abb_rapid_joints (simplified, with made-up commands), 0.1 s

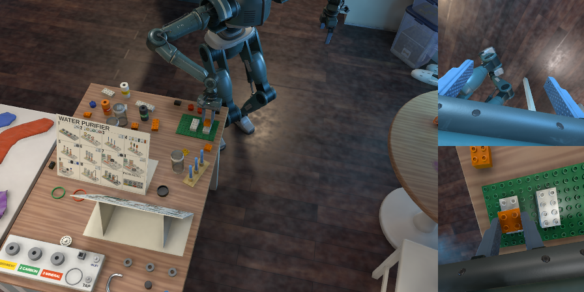R joints 70 93 -98 121 -126 64 91, 343 -467 63, 22 -25 -94, -77 -64 -1, 31. L joints 72 68 -57 127 95 -107 -66, 347 277 242, 0 0 -100, 83 -56 0, 110. Torso joints 376. Base. Camera 1324 -1220 1567, -45 38 -81, 61 79 4
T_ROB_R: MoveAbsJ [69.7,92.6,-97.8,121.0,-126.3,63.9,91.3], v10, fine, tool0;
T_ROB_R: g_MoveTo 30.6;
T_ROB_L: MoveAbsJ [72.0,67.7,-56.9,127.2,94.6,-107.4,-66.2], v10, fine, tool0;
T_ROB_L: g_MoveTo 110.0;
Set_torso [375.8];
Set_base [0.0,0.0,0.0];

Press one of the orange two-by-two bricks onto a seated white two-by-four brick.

T_ROB_R: MoveAbsJ [69.5,92.2,-97.9,120.8,-126.7,63.9,92.3], v30, fine, tool0;
T_ROB_R: g_MoveTo 0.2;
Set_base [0.3,0.0,0.0];
